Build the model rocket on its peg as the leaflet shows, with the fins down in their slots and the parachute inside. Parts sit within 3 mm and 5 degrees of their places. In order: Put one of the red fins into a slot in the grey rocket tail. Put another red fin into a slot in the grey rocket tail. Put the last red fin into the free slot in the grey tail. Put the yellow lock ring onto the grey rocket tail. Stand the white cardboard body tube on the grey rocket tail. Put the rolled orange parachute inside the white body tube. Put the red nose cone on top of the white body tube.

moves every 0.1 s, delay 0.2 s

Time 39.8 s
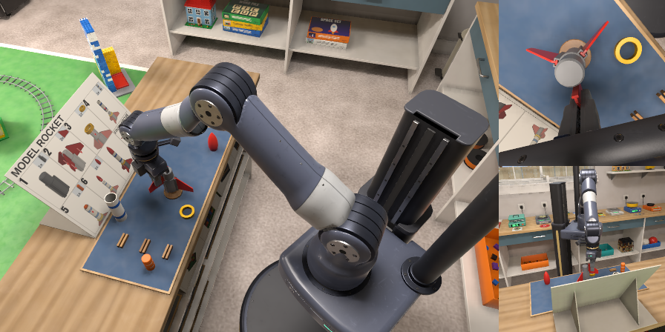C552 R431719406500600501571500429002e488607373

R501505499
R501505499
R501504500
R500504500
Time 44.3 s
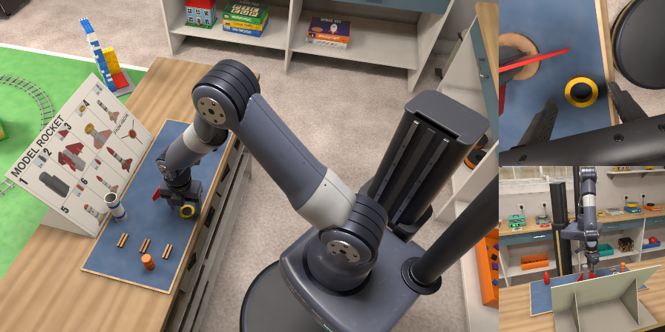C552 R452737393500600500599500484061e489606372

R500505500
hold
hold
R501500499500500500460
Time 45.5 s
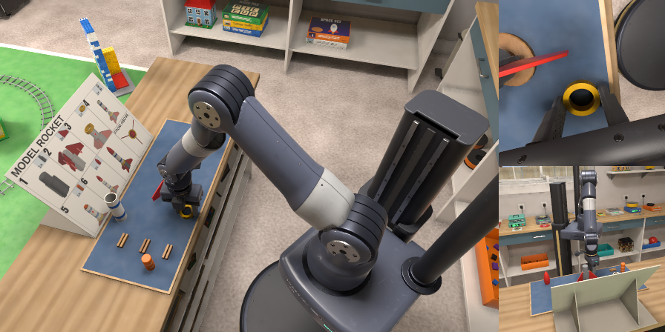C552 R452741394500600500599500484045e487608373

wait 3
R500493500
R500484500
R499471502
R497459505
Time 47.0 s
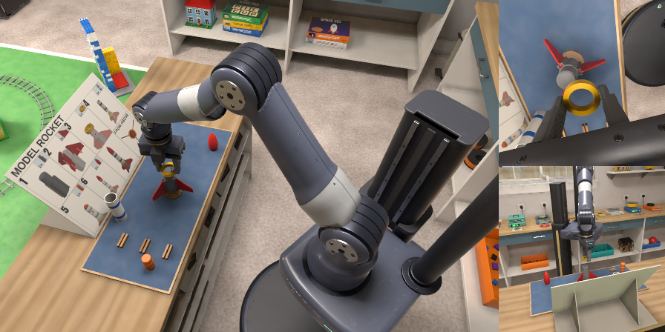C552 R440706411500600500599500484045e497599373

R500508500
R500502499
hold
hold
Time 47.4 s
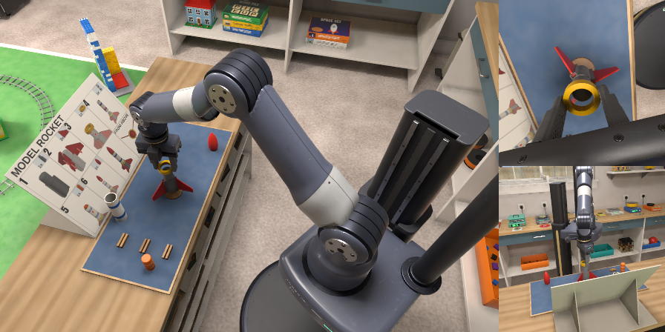C552 R438710413500600501599500484045e495601375

R501502499
R501506500
R501509500
R501511500
R501514499
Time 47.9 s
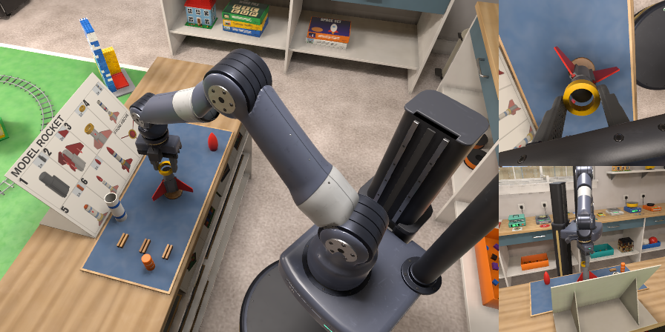C552 R438712413500600501599500484045e494602375

R501515499
R500513499
R500509499
hold
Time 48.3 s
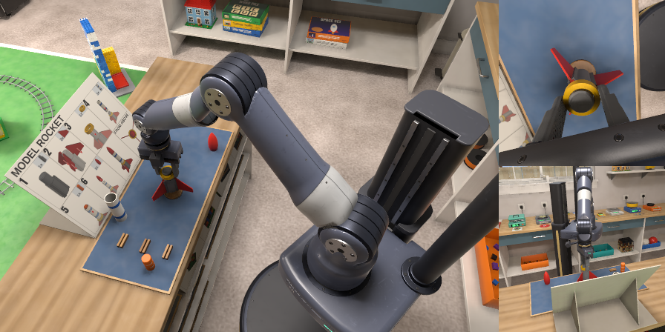C552 R438718413500600500599500484045e492605377

R501501500
hold
hold
hold
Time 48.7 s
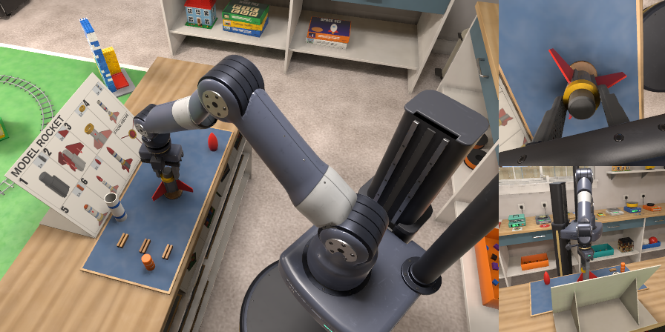C552 R438720413500600500599500484045e491606377

hold
R501499499500500500514
R501499499500500500513
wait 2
R500497500
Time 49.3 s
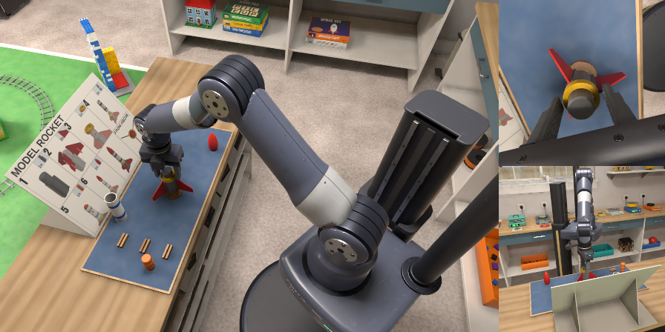C552 R439720413500600500599500484058e491606377

R500491500
R500482499
R499471498
R489466492500502500500
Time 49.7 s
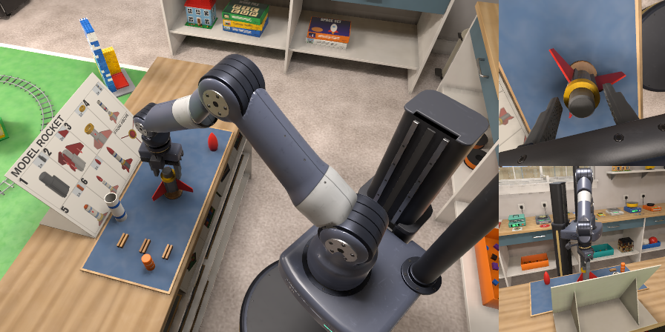C552 R438717413500600500599500484058e493604376

R473471482500504500500
R461480474500505500500
R456490471500506500500
R454498470500506500500
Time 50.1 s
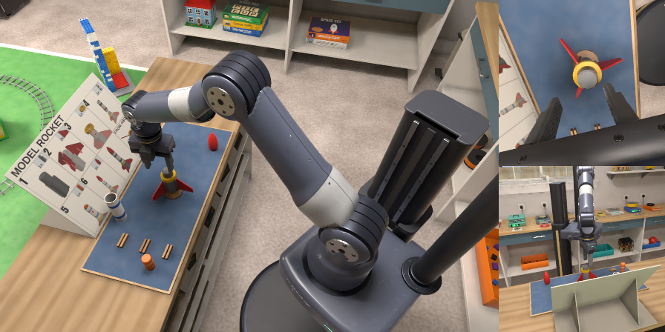C552 R430705408500600501598500480058e491602371

R454504470499506500500
R459509473499505500500
R465513477500504500500
R477514485500503501500
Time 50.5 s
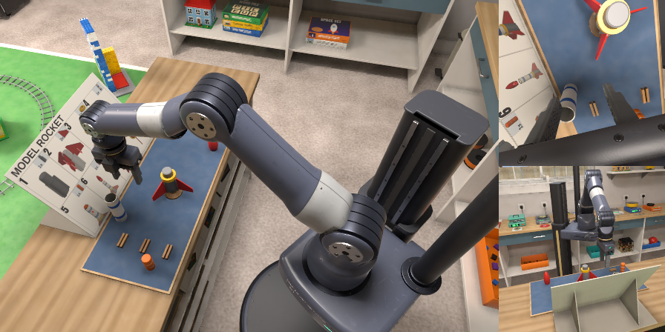C552 R410705396501600500596499471058e480613365

R489513492500502501500
R497509497
hold
hold
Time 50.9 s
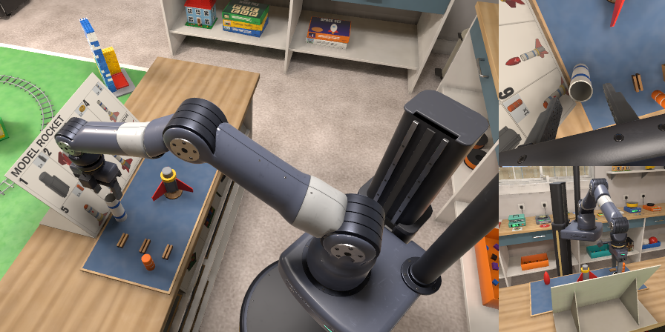C552 R401711390501600500594500467058e475620364

hold
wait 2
R502499501
hold
hold
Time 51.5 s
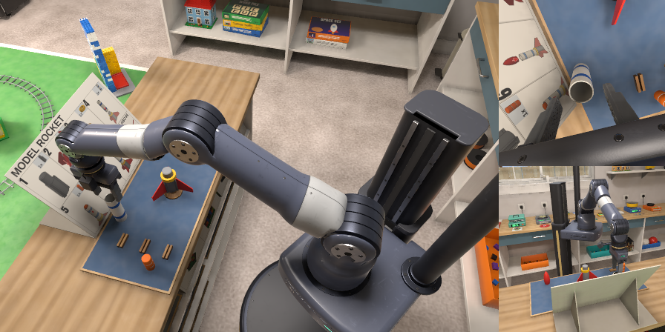C552 R401711390500600500595500467058e475620364

hold
R500504500
R500509500500500500497
R500516500
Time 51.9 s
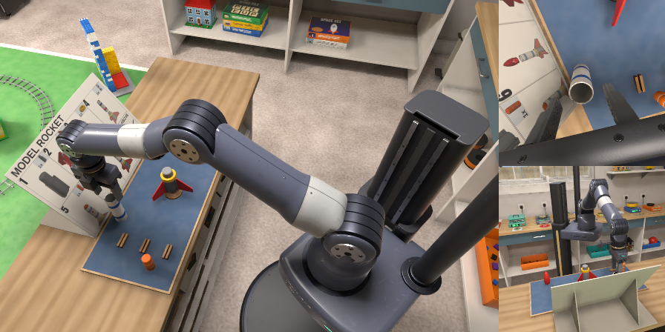C552 R402712390500600500595500467058e475621364

R501522500500500500497
R501521500
R501517500500500501497
R501511499
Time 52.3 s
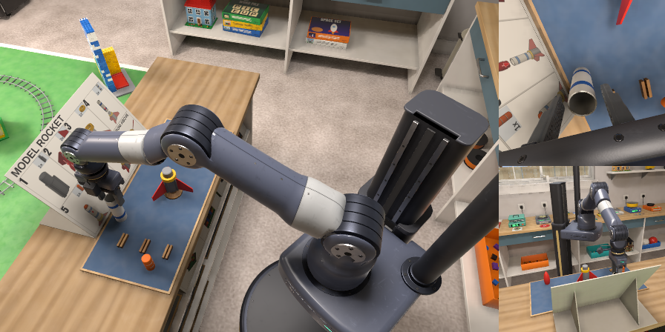C552 R401720390501600500595499467052e473625365

R501507499
hold
hold
R501498500500500500497
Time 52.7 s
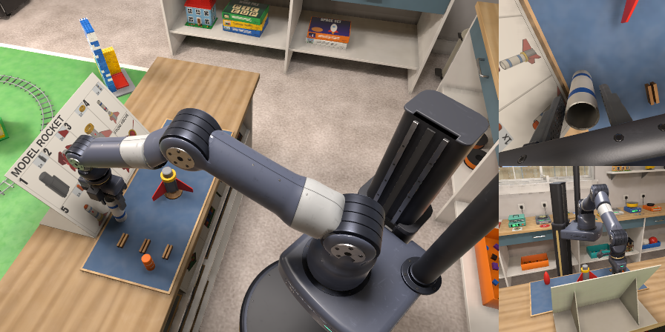C552 R401724390500600500595500467049e472627365

R501499500
R501499500500500500497
hold
R501499500500500500497
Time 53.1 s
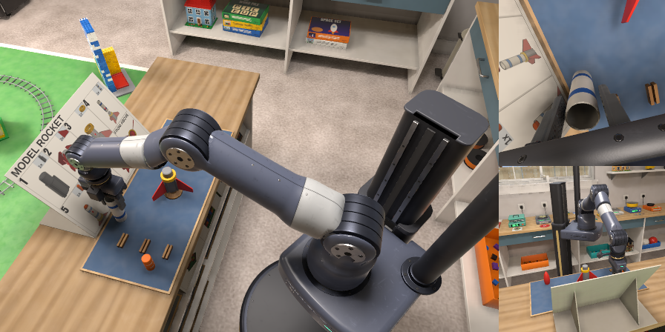C552 R401724390500600500595500467043e472627365

hold
R501499499500500500497
R501499499
R501499499500500500497
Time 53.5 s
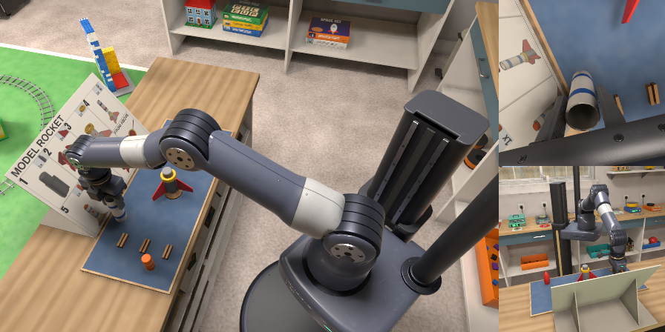C552 R401724390500600500595500467037e472627365

hold
R501499500500500500497
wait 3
R501493500
R503486501
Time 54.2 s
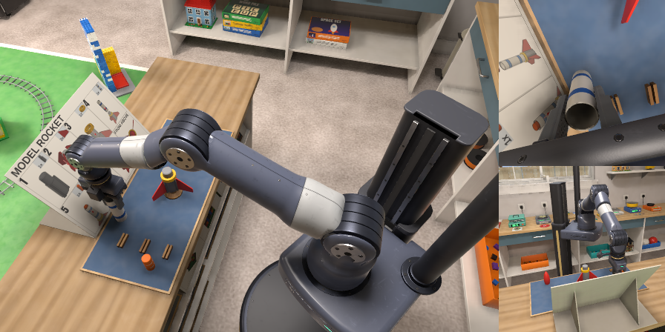C552 R401724390500600500595500467034e472627365

R509476505
R516467509
R525460515
R533459519
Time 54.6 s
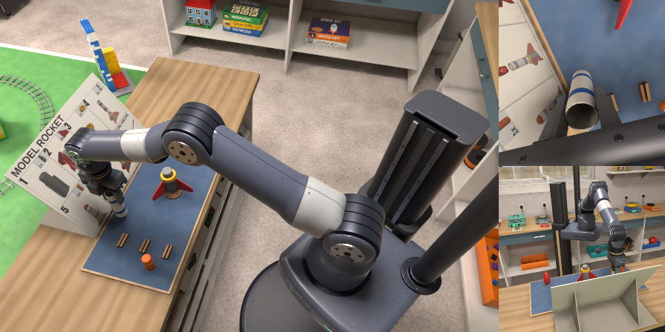C552 R405715393500600500595500467034e476619365

R537461522
R539463524
R542467525
R543472525
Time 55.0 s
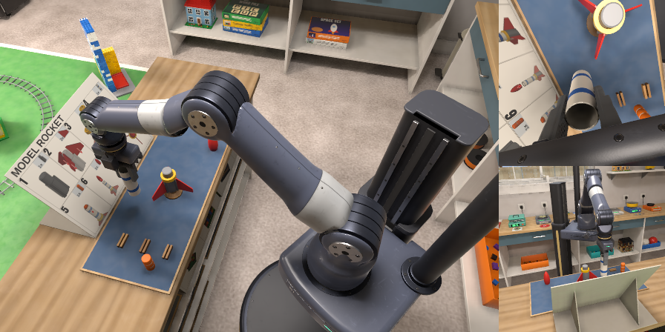C552 R420698402500600500595500467034e489604368

R540482524
R533494520
R520504512
R507510504
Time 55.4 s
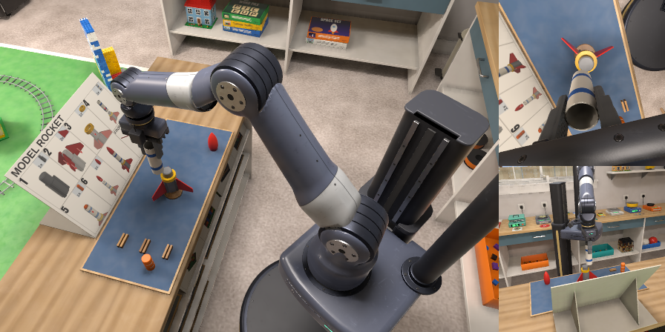C552 R437690412500600500595500467034e500594371

R501508500
hold
hold
hold
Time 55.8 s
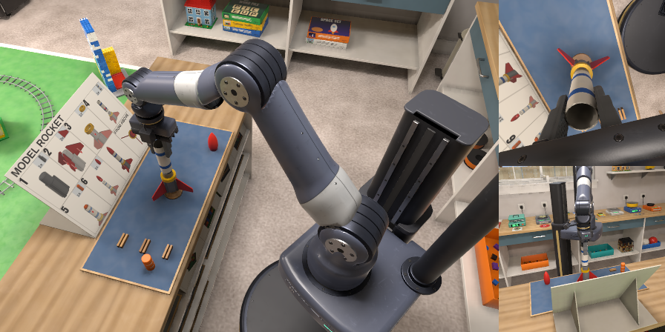C552 R439693414500600500595500467034e500595372

hold
hold
R500500499
hold
R500499499
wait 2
R501501499
R501503500
R501504500
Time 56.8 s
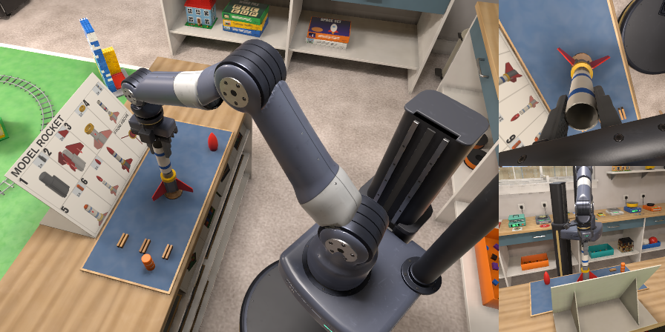C552 R438693413500600500595500467034e500595372

R501504500
R501504499
R501505499
R501505499
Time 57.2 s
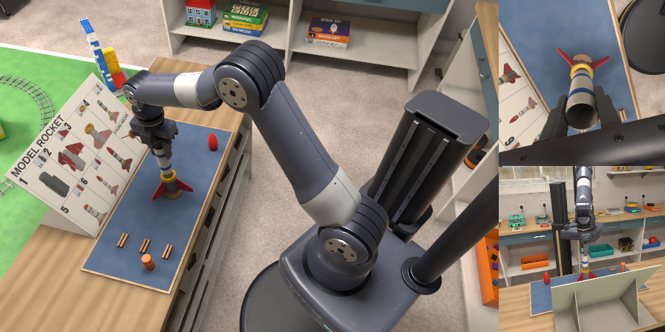C552 R438695413500600500595500467034e499596372

R501504500
R500504500
R500505499
R500505499
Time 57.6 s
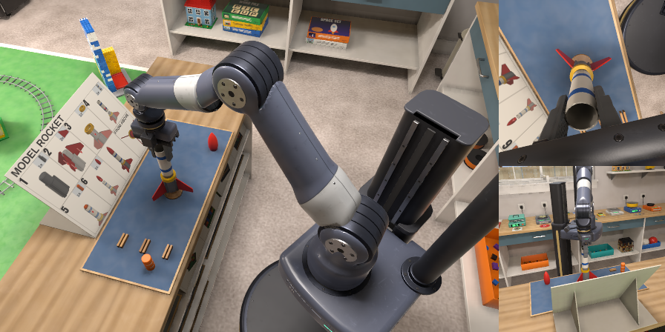C552 R439698413500600500595500467034e499597373

R501505499
R501503500
hold
hold
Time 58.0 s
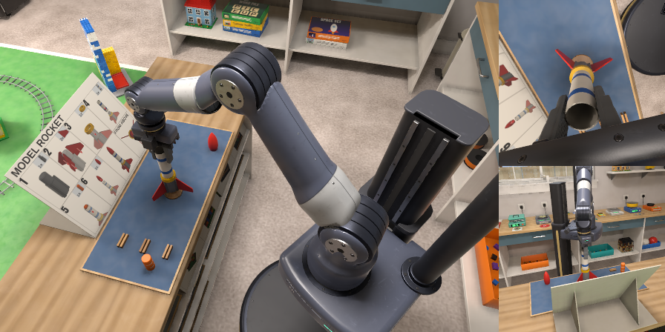C552 R438700413500600500595500467034e498597373

hold
R501500499500500500513
hold
hold
hold
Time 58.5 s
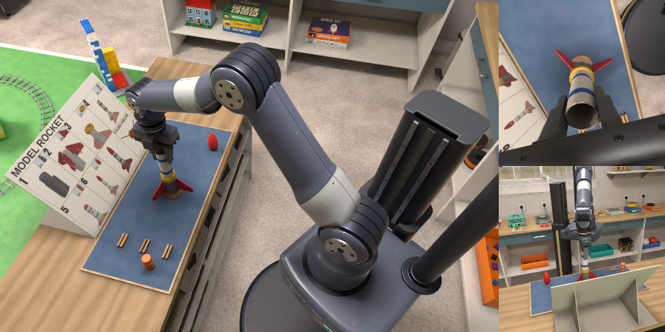C552 R439700413500600500595500467044e498597373

R500495499
R500489499
R501479499
R501468499
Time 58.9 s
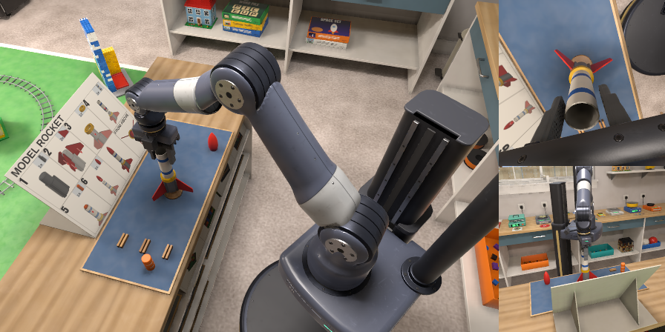C552 R438699413500600500595500467047e498597373

R499465488
R497474468
R495492452500500500500
R494509445
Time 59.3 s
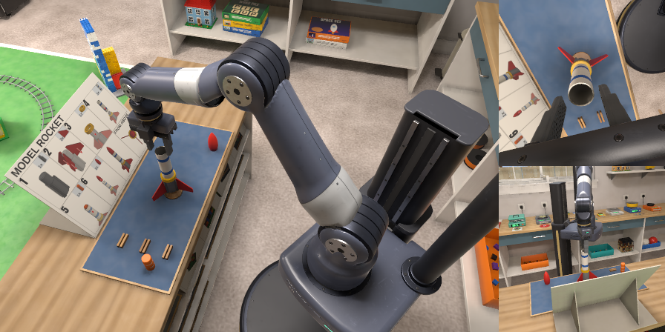C552 R438687410500600500595500467047e503591367

R493521443500500500503
R494526445
R494530446
R495532449
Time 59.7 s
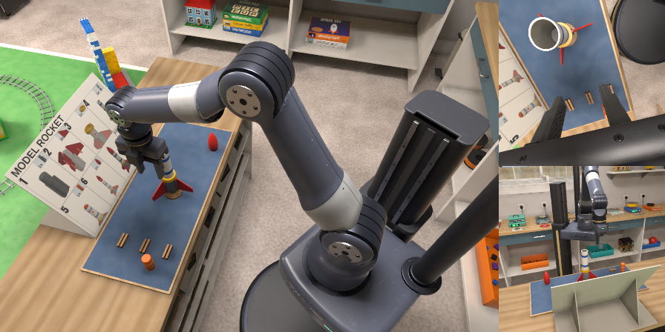C552 R435692386500600500594500467047e501589357

R495535450
R495537452
R495538457
R496537465
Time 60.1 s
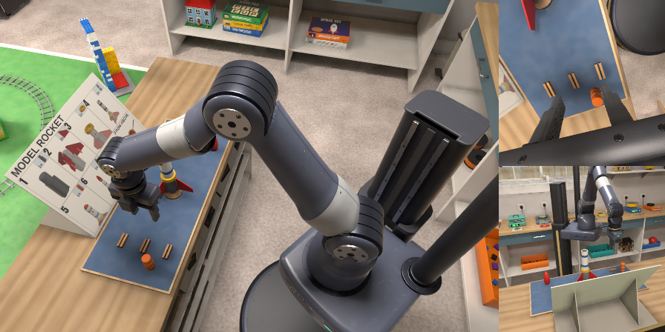C552 R432706364500600500595500467050e493593349

R498531477
R499523488
R500513496
hold
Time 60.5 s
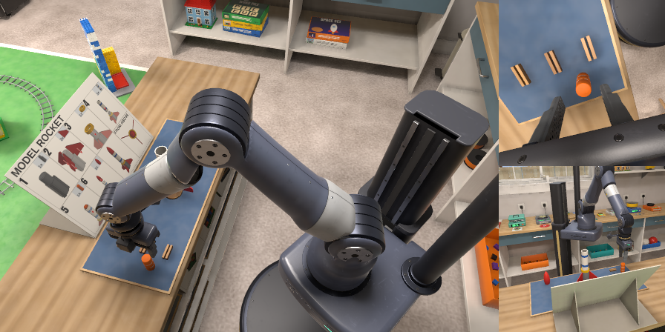C552 R431722350500600500595500467050e485600344

R501500500
hold
hold
hold
